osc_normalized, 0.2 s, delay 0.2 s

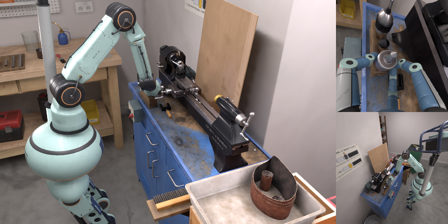R 460 244 946, 38 69 -62, 88 -48 0, 22, tips 0 -42 146, 5 6 144, -5 6 143. Base. Camera -49 -1218 1755, 32 79 -52, 93 -37 0

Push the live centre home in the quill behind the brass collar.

[-0.007, -0.004, 0.147, 0.000, 0.000, 0.000, 0.66, 0.000, 0.000, 0.000, 0.006, -0.006, 0.001, 0.000, 0.000, 0.000, 0.000, 0.000, 0.000]
